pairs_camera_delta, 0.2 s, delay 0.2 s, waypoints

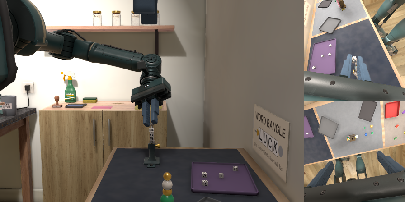R -5 -106 375, 0 99 14, -3 14 -99, 110. L -4 53 892, -2 78 -62, -85 32 42, 14. Base. Camera 1008, 0 -99 -14

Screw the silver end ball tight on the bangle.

L: position x=+2 y=-1 z=-1 rotation rx=+0.7 ry=-22.6 rz=+18.1 | base forward=+0 left=+0 turn_left=+0.0
